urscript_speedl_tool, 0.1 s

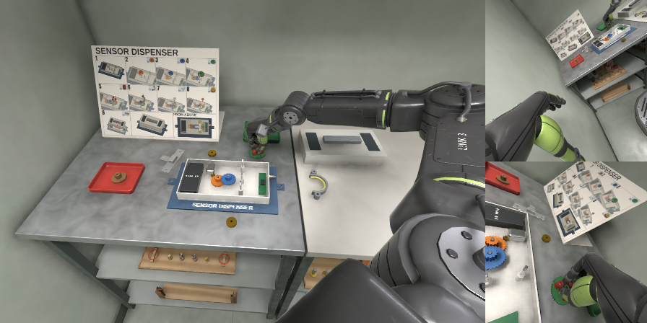R 43 508 560, -2 100 1, -70 -2 71, 0, tips 15 38 125, 16 56 126, 7 44 70, -10 40 62, -21 40 56. L -480 269 -124, 0 100 0, 7 0 -100, 96, tips 15 12 123, 21 -106 124, 4 -106 125, -13 -107 122, -28 -104 102. Base. Head -36 45. Camera 1344, 0 71 70, 100 0 0

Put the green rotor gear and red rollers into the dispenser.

speedl(in_tool([0.045, -0.012, -0.188, 0.01, 0.01, -0.09]), a=5) # right
rq_move(255) # right
set_thumb([0.000, 0.000, 0.000]) # right
set_index([0.000, 0.000, 0.000]) # right
set_middle([0.000, 0.000, 0.000]) # right
set_ring([0.000, 0.000, 0.000]) # right
set_little([0.000, 0.000, 0.000]) # right
speedl(in_tool([0.000, 0.000, 0.000, 0.00, 0.00, 0.00]), a=5) # left
rq_move(0) # left
set_thumb([0.000, 0.000, 0.000]) # left
set_index([0.000, 0.000, 0.000]) # left
set_middle([0.000, 0.000, 0.000]) # left
set_ring([0.000, 0.000, 0.000]) # left
set_little([0.000, 0.000, 0.000]) # left
set_base([0.000, 0.000, 0.00])
set_head([0.00, 0.00])
